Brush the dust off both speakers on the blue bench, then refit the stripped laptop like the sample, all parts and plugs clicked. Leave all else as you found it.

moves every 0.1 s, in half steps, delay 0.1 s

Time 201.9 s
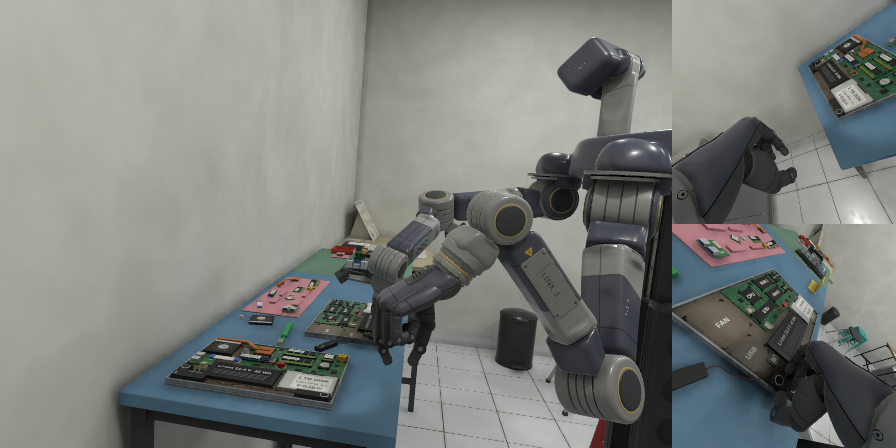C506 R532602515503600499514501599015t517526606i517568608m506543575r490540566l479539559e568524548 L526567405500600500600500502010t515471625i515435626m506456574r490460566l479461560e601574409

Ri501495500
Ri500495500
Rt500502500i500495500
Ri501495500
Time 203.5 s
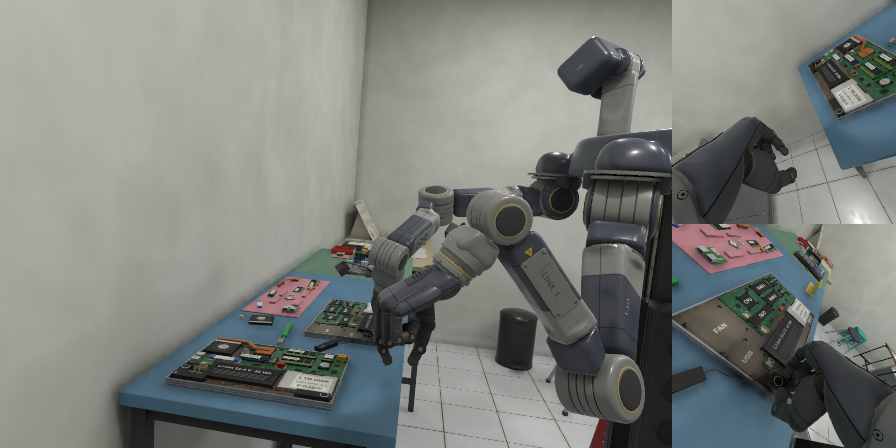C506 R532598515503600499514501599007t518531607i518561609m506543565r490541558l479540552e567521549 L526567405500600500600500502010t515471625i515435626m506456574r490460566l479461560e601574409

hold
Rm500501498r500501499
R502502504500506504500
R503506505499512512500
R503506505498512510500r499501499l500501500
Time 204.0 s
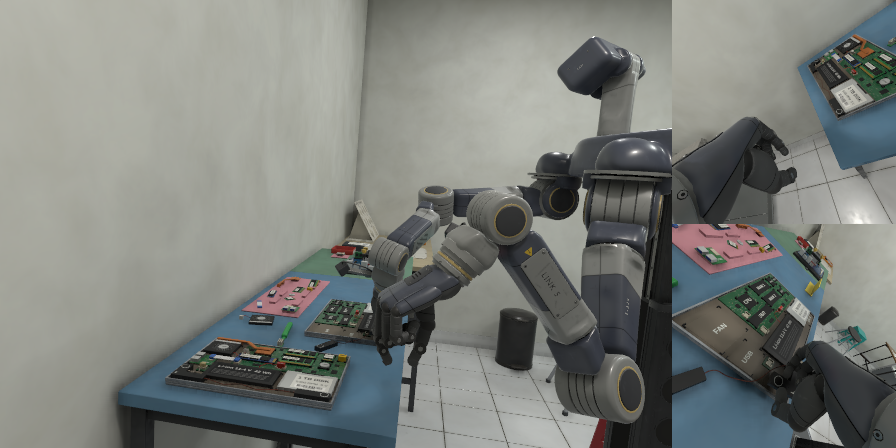C506 R532598515502600499516501599007t518531607i518561609m506544563r490541557l478541551e567521549 L526567405500600500600500502010t515471625i515435626m506456574r490460566l479461560e601574409

R502504504
R502502504
hold
hold
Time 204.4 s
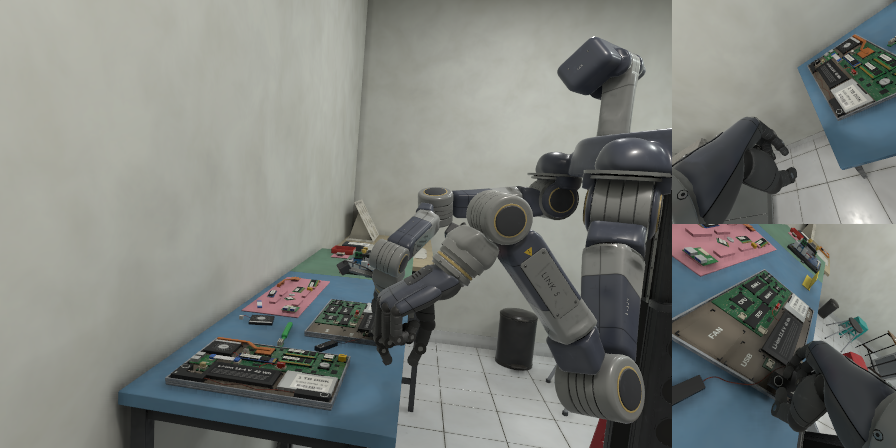C506 R532599516497600498521502598007t518531607i518561609m506544563r490542556l478542551e568522550 L526567405500600500600500502010t515471625i515435626m506456574r490460566l479461560e601574409

R501506502501500502500
R501512502
R501510502
R503506501
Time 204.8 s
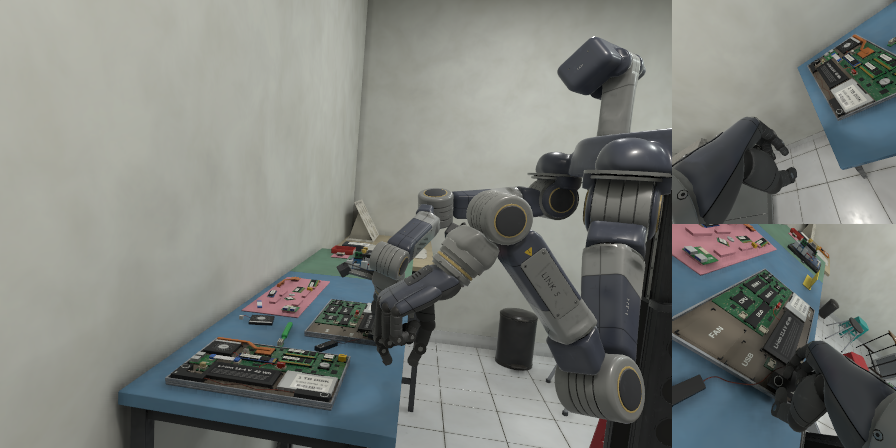C506 R532601516497600499521502598007t518531607i518561609m506544563r490542556l478542551e568523549 L526567405500600500600500502010t515471625i515435626m506456574r490460566l479461560e601574409

R503502501
hold
hold
R502500499502496499500
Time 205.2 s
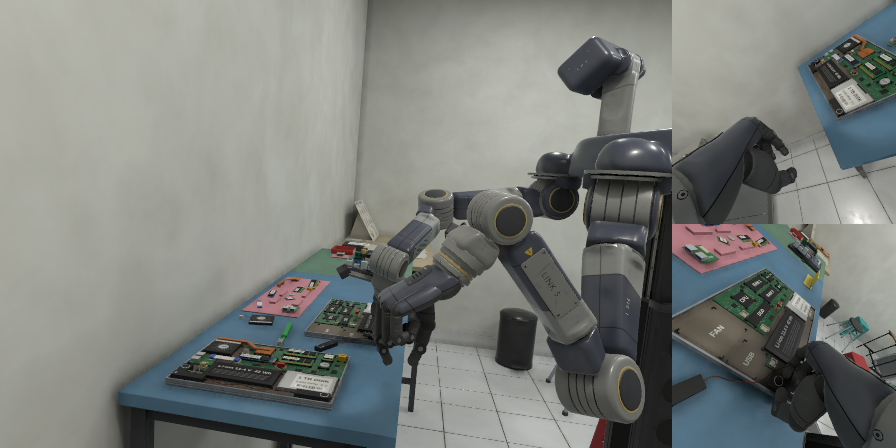C506 R532601516497600499521502598007t518531607i518561608m506544563r490542556l478542551e568523549 L526567405500600500600500502010t515471625i515435626m506456574r490460566l479461560e601574409

R504498498502492499500
hold
R503500501500496500500
hold
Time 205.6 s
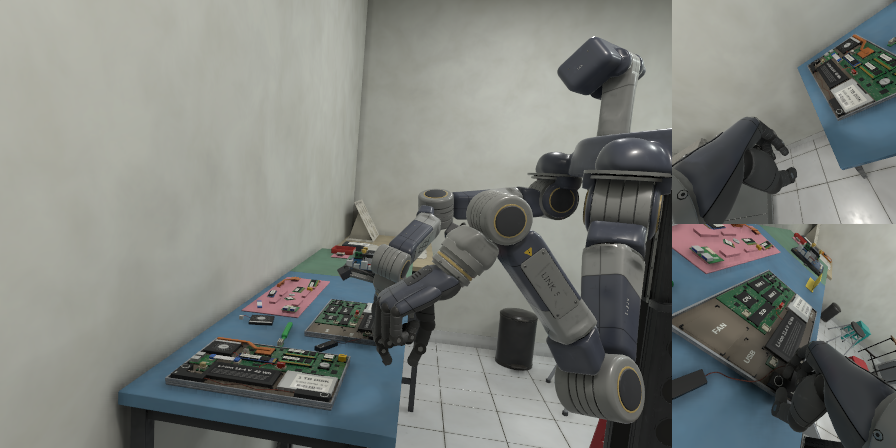C506 R532601516497600499517501598007t518531607i518561608m506544563r490542556l478542551e568523549 L526567405500600500600500502010t515471625i515435626m506456574r490460566l479461560e601574409

hold
R501502502
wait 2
Rt500504498i501494498r500501500
Rt500501499i500498499r500501500
Rt500499500i500501500r500499500
Rt500498500i500502500r500499500
R503502501t500496500i500504500
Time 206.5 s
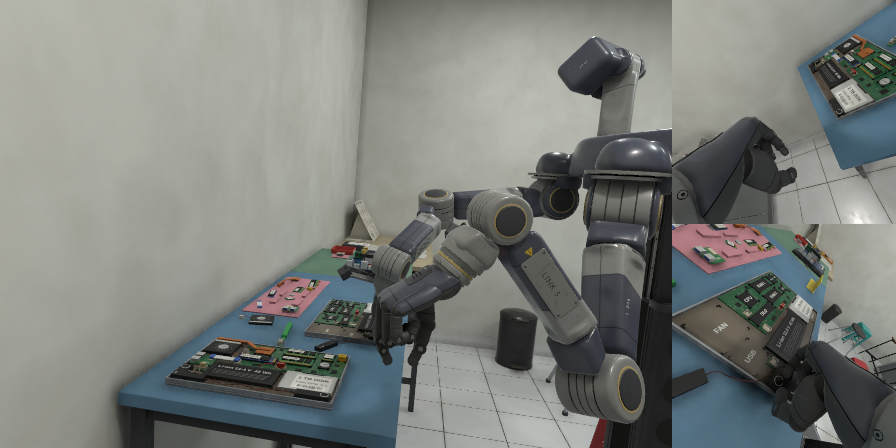C506 R532601516497600499516501599008t518530607i518561608m506544563r490542556l478542551e568523549 L526567405500600500600500502010t515471625i515435626m506456574r490460566l479461560e601574409

Rt500496500
Rt500498500i499504500
hold
R502496504
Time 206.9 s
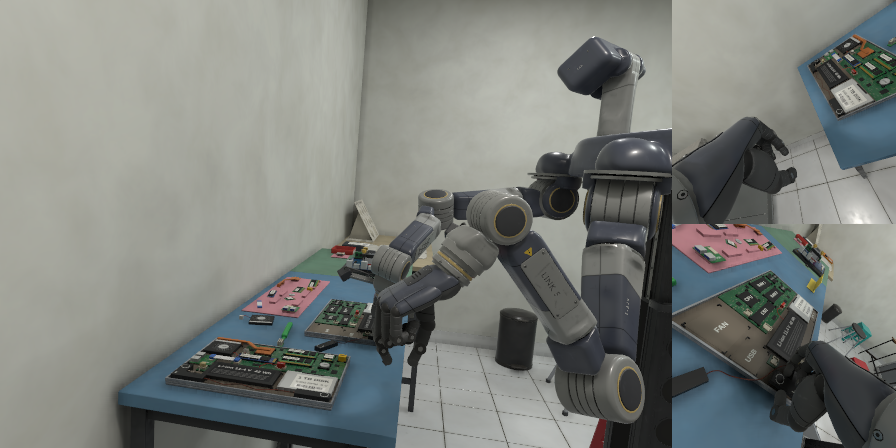C506 R532602516497600499516501599013t518526607i518565608m506544563r490542556l478542551e568523549 L526567405500600500600500502010t515471625i515435626m506456574r490460566l479461560e601574409

R502482504t500501500i500503501m500499505r500499502l501498502
R503464501i500501500m500500506r500499506l500499503
R503456501m500501507r500499506l501498505
R503460501t500501499i500499499m500500506r500500503e497474504
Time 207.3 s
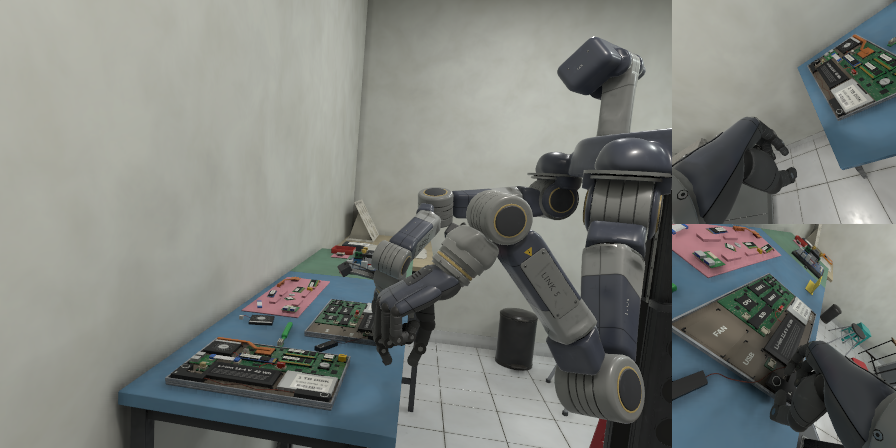C506 R532598516497600499516501599014t518527607i517567608m506544567r490541559l478540553e568521550 L526567405500600500600500502010t515471625i515435626m506456574r490460566l479461560e601574409

R503474501m500499505r500500502l500500502
R504488503i500499500r500500502l500500502
hold
Rr500500502l500500502
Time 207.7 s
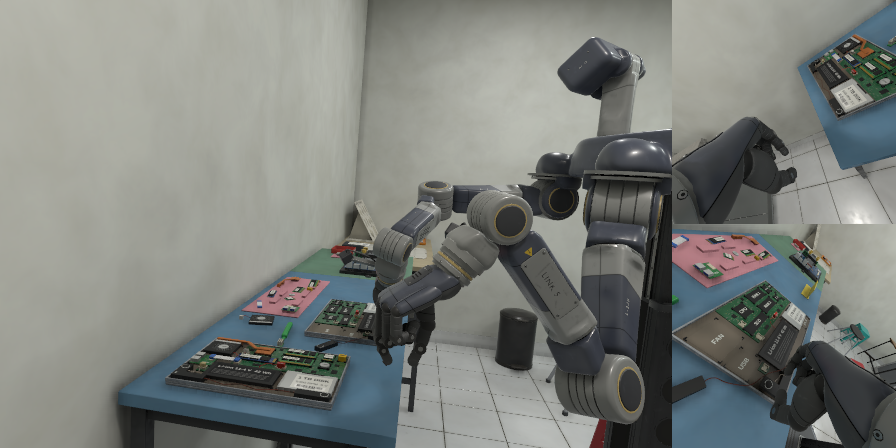C506 R532592516497600499516501599012t518528606i517567608m506543573r490541563l478540557e567517551 L526567405500600500600500502010t515471625i515435626m506456574r490460566l479461560e601574409

Rr500500502
Rl500500501
hold
Rm500500501 B506497500
Rl501499501 B517492500
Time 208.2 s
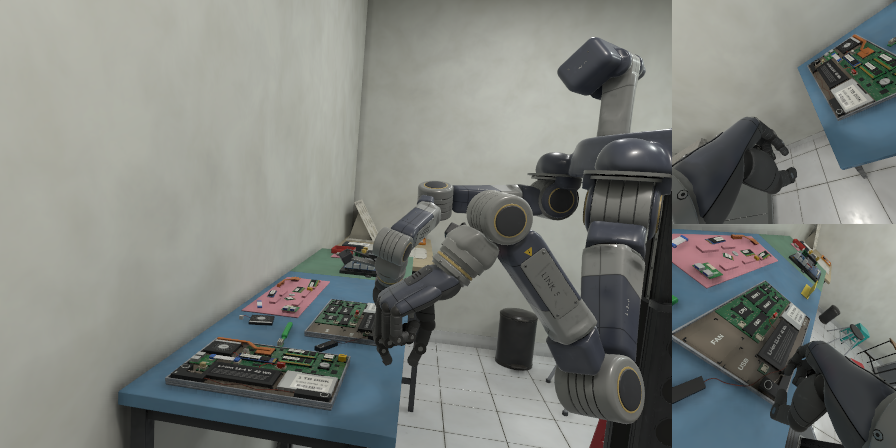C506 R532592516497600500516501599012t518528606i517566608m506543574r490541566l478540559e566518551 L526566405500600500600500502010t515471625i515435626m506456574r490460566l479461560e600574409

B530487500
R493504508 B539483500
B546480500
B549479500
